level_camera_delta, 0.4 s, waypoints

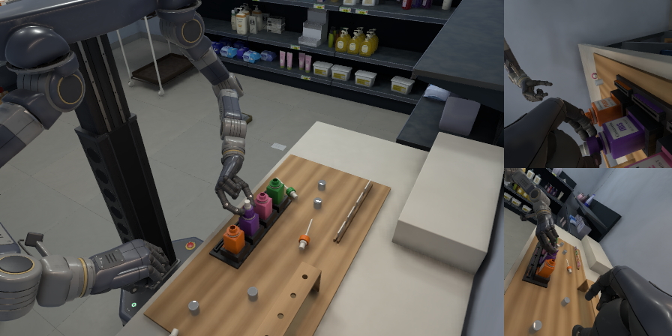R -213 574 405, 27 94 21, 75 -34 56, 25, tips 15 19 125, 15 74 126, 6 44 74, -10 40 66, -22 39 59. L -52 684 687, 58 46 -67, 75 3 67, 22, tips 14 -26 124, 24 -62 125, 6 -64 126, -10 -43 55, -22 -42 51. Base. Camera 803, -3 63 78, 100 5 0

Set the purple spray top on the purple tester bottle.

R500500500500500500499t500500500i500500500m500500500r500500500l501500499 L500500500500500500513t500506500i500490500m500492500r500501502l501500500 B500500500
